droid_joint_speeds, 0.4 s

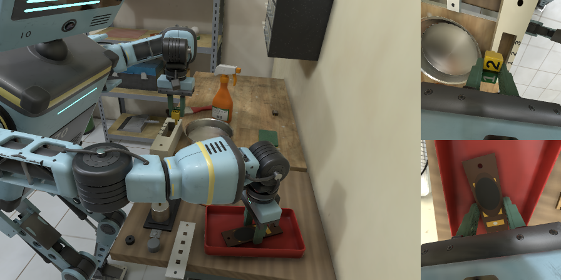R joints 119 7 -91 39 90 -89 0, 683 -130 17, -1 -1 -100, -52 85 0, 43. L joints 131 52 -84 130 105 -96 -6, 380 203 127, 0 0 -100, -100 -9 0, 27. Torso joints 358. Base. Camera 655 -587 563, -16 82 -55, 97 22 4

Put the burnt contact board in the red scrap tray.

[0.00, 0.00, 0.00, 0.00, 0.00, 0.00, 0.00, 0.47, 0.00, 0.00, 0.00, 0.00, 0.00, 0.00, 0.00, 0.81, 0.000, 0.000, 0.000, 0.000]
